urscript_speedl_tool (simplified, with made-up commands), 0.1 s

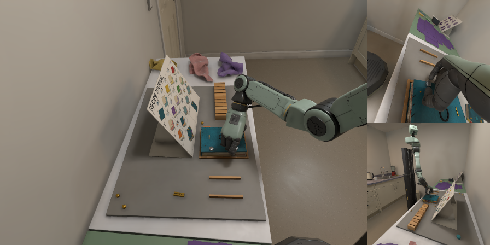R 147 766 667, -2 100 -3, -48 -3 -88, 12, tips 19 34 129, 23 78 131, 8 52 90, -13 49 80. Base. Camera 817, -6 67 74, 100 8 0

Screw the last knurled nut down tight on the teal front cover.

speedl(in_tool([0.000, 0.000, 0.000, 0.00, 0.00, 0.00]), a=5)
rq_move(230)
set_thumb([0.000, 0.000, 0.000])
set_index([0.000, 0.000, 0.000])
set_middle([0.000, 0.000, 0.000])
set_ring([0.000, 0.000, 0.000])
set_base([0.000, 0.000, 0.00])
